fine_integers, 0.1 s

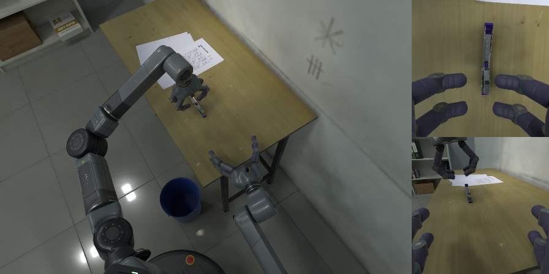R 576 300 90, 29 93 -23, 96 -30 0, 151, tips 22 -87 176, 22 88 176, -22 88 176, -22 -88 176. L 583 597 105, 17 16 -97, 98 -9 16, 36, tips 22 27 156, 22 -28 156, -22 -27 156, -22 28 156. Camera 258 -80 1083, 23 43 -87, 80 -59 -8
57572,29966,8984,-16235,-11987,-12828,15130,2211,-8713,17568,2211,8804,17589,-2211,8784,17600,-2211,-8793,17580,58311,59712,10539,-22893,-21157,-3688,3591,2211,2744,15615,2211,-2768,15622,-2211,-2715,15590,-2211,2759,15595

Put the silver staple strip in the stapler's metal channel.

57633,29965,8932,-16250,-11981,-12823,15130,2211,-8713,17564,2211,8794,17597,-2211,8850,17541,-2211,-8834,17532,57748,59258,11022,-22893,-21173,-4240,3610,2211,2810,15669,2211,-2778,15613,-2211,-2805,15643,-2211,2783,15648
